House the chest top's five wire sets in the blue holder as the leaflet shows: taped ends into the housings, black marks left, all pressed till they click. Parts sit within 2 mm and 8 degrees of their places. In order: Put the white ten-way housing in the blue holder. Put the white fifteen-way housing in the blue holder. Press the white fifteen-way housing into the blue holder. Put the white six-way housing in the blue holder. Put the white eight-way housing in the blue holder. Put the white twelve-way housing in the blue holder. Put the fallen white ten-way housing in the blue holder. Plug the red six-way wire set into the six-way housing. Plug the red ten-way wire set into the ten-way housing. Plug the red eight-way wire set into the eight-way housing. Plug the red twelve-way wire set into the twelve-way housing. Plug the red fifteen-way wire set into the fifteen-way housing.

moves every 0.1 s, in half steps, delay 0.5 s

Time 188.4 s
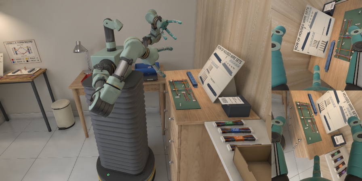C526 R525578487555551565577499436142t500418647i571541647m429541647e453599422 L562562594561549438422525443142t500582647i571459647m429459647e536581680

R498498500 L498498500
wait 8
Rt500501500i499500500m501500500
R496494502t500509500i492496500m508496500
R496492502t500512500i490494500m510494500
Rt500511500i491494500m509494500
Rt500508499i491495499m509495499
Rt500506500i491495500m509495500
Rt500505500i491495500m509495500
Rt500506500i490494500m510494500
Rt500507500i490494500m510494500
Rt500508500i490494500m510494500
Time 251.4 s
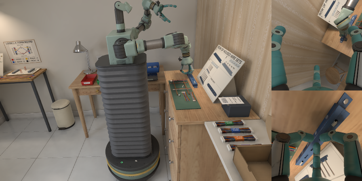C526 R597651612514599494599486495016t500484633i514508633m487508633e559567556 L566540662575549456439525425142t500582647i571459647m429459647e519558738

R475496449500494502500
R463496414500492504500
R452496389503490506500e492488384
R441496368503488508500e483490365
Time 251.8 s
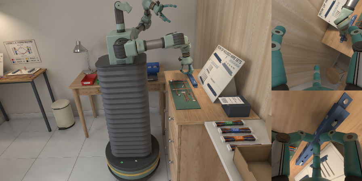C526 R597651612514599494599486495016t500484633i514508633m487508633e559567556 L566540662575549456439525425142t500582647i571459647m429459647e519558738

R433496355503484508500
R431496347501484510500
R430496343501484510500
R428496344501484510500
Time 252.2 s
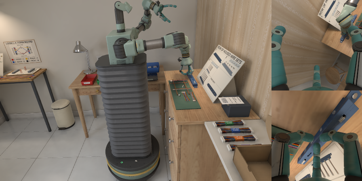C526 R594651607513599494599487498017t500484632i514508633m486508633e559566550 L566540662575549456439525425142t500582647i571459647m429459647e519558738

R428498344501484510500
R428496344501482508500
R431498347501484508500
R436496359503484508500
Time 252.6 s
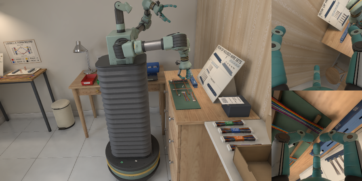C526 R585651585510599497599490505017t500483632i514508633m486508633e556564527 L566540662575549456439525425142t500582647i571459647m429459647e519558738

R442498372503486508500
R453498395503490508500
R462498420501492506500
R476498451
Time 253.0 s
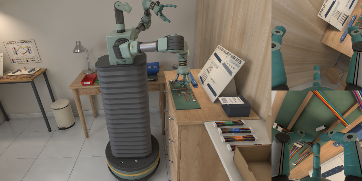C526 R574651561505600498599495514017t500483632i514508633m486508633e545561504 L566540662575549456439525425142t500582647i571459647m429459647e519559738

hold
hold
hold
hold
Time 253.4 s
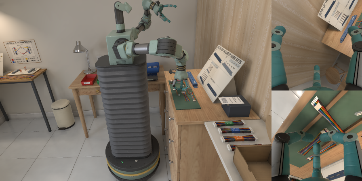C526 R565650540502600500598498522017t500483632i514508633m486508633e531560486 L566540662575549456439525425142t500582647i571459647m429459647e519559738

hold
hold
R498508498500502500500
R498520500500506500500
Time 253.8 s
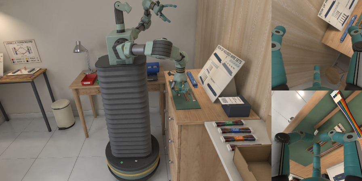C526 R562651534500600500597500524017t500483632i514508633m486508633e526560482 L566540662575549456439525425142t500582647i571459647m429459647e519559738

R498528500
R498526500
R498522500
R498518498
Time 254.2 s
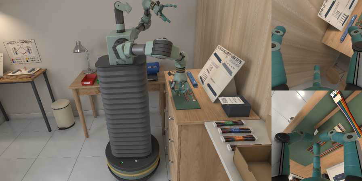C526 R562651534500600500597500524017t500483632i514508633m486508633e526560482 L566540662575549456439525425142t500582647i571459647m429459647e519559738

hold
hold
hold
hold
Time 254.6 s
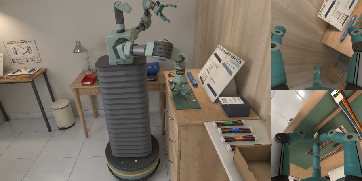C526 R562654534500600500598500521017t500483632i514508633m486508633e527562482 L566540662575549456439525425142t500582647i571459647m429459647e519559738

R498498500
Rt500505500i495498500m505497500
hold
Rt500505500i495497500
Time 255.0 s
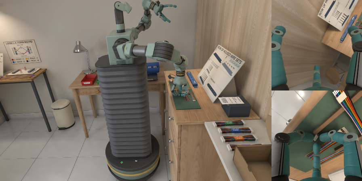C526 R562657534500600500598500521017t500483632i514508633m486508633e528564482 L566540662575549456439525425142t500582647i571459647m429459647e519559738

Rt500505500i495497499m505497499
Rt500504500i495497500m505497500
Rt500499500i499499500
Ri500499499m505496499
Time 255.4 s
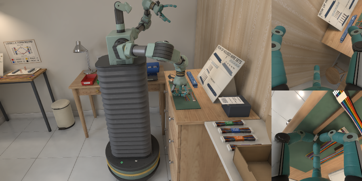C526 R562657534500600500598500521016t500484633i514508633m486508633e528564482 L566540662575549456439525425142t500582647i571459647m429459647e519559738

Rt500503498i497497497m503497497
Rt500506497i494496495m504497495
Ri494497496
Ri495496496
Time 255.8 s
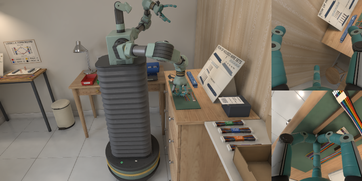C526 R562657534500600500598500521005t500490633i508506634m491506634e528564482 L566540662575549456439525425142t500582647i571459647m429459647e519559738

R498490498t500504498m503496496
R498480500
R498464500
R501454506500506500500
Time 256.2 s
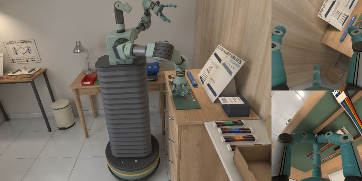C526 R562657534500600500598500521003t500489633i508505633m494505633e528564483 L566540662575549456439525425142t500582647i571459647m429459647e519559738

R509458525500530500500
R520468546500558500500
R529482567500584502500
R534490576500596502500
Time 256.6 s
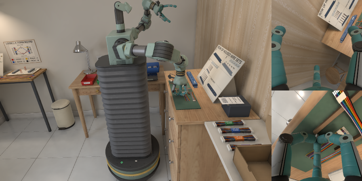C526 R562656534500600500598500521003t500489633i507506633m494505633e527563482 L566540662575549456439525425142t500582647i571459647m429459647e519559738

R536494582500602502500
R536496582500602500500
R534496582498602500500
R534496582498604500500i495494495m503496497
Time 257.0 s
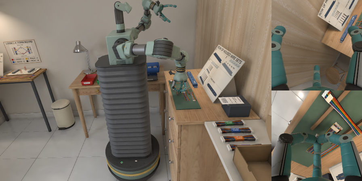C526 R564650536500600500600500510003t500489633i507506633m494505633e528560484 L566540662575549456439525425142t500582647i571459647m429459647e519559738

R534496582498604502500
R536496582498604502500
R536496580498602500500
R536496580498602500500
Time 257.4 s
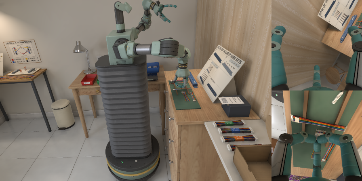C526 R569649549499600500591501458003t500489633i507506633m494505633e537563492 L567540662575549456439525425142t500582647i571459647m429459647e519559738

R534496580498604500500
R534496580498604500500
R534496580498604500500i495496496m504496496
R534496580498602500500
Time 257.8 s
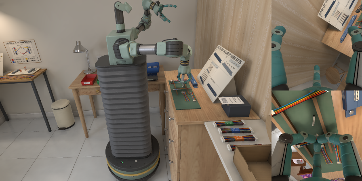C526 R575648562497600500554501416003t500489633i507506633m494505633e546567503 L566540662575549456439525425142t500582647i571459647m429459647e519559738

R534496582498602500500
R536496580496604500500
R536496582496604500500
R536496580496604502500
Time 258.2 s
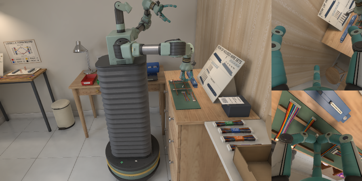C526 R581648575497600500501500400003t500489633i507506633m494505633e552570514 L566540662575549456439525425142t500582647i571459647m429459647e519559738

R534496580496602500500
R534496580496602500500
R534496580496602500500
R534498574496596500500
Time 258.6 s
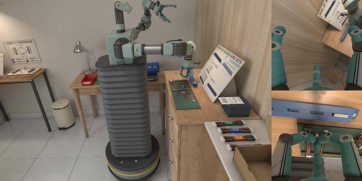C526 R587648588496600500448498415003t500490633i507506633m494505633e557574527 L566540662575549456439525425142t500582647i571459647m429459647e519559738

R531510557496576500500
R525522537498550500500
R516520516498526500500
R507512505
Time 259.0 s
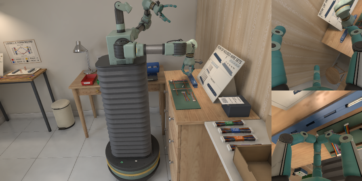C526 R593648601495600500410495456003t500489633i507506633m494505633e559577542 L566540662575549456439525425142t500582647i571459647m429459647e519558738

hold
hold
hold
hold
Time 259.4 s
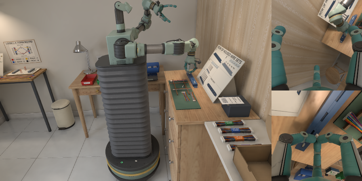C526 R599649612494600500400494500003t500489633i507506633m494505633e560580555 L566540662575549456439525425142t500582647i571459647m429459647e519558738

hold
R498500496
R498502496
R498504496
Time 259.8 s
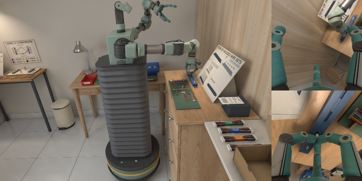C526 R600651613494600500400494505003t500489633i507506633m494505633e559581558 L566540662575549456439525425142t500582647i571459647m429459647e519558738

R498504496
R498504496
R496504499
R496504499
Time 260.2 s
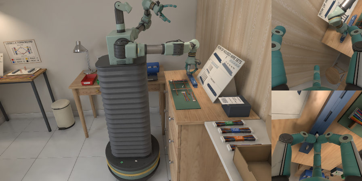C526 R600651613494600500400494505003t500489633i507506633m494505633e559581558 L566540662575549456439525425142t500582647i571459647m429459647e519558738

R496504499
hold
hold
hold
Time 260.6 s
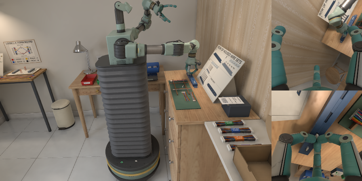C526 R600652612494600500400494505003t500489633i507506633m494505633e559582558 L566540662575549456439525425142t500582647i571459647m429459647e519558738

hold
R498500496
hold
R498498498
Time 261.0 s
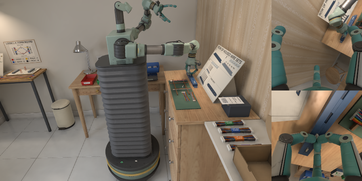C526 R600653612494600500400494505003t500489633i507506633m494506633e559582558 L566540662575549456439525425142t500582647i571459647m429459647e519558738

hold
R498496500
R496496500
hold
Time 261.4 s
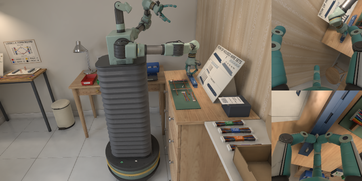C526 R600653612494600500400494505003t500490633i507506633m494506633e559582558 L566540662575549456439525425142t500582647i571459647m429459647e519558738

R494496501
hold
R494498499
R494498497
